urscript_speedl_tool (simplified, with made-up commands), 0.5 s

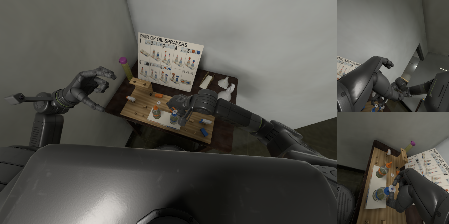R 36 526 255, -2 100 -1, -74 -1 67, 10, tips 17 29 106, 18 64 108, 6 44 64, -10 42 58, -22 41 52. L -188 274 199, 93 1 -38, -33 50 -80, 87, tips 15 4 124, 23 -97 126, 7 -98 126, -10 -40 66, -21 -39 59. Base. Head 4 64. Camera 1427, 0 90 44, 100 0 0

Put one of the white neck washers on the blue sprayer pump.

right: speedl(in_tool([-0.002, 0.000, 0.050, 0.00, 0.00, 0.00]), a=5)
right: rq_move(255)
right: set_thumb([0.000, 0.000, 0.000])
right: set_index([0.000, 0.000, 0.000])
right: set_middle([0.000, 0.000, 0.000])
right: set_ring([0.000, 0.000, 0.000])
right: set_little([0.000, 0.000, 0.000])
left: speedl(in_tool([0.000, 0.000, 0.000, 0.00, 0.00, 0.00]), a=5)
left: rq_move(25)
left: set_thumb([0.000, 0.000, 0.000])
left: set_index([0.000, 0.000, 0.000])
left: set_middle([0.000, 0.000, 0.000])
left: set_ring([0.000, 0.000, 0.000])
left: set_little([0.000, 0.000, 0.000])
set_base([0.000, 0.000, 0.000])
set_head([0.00, 0.00])
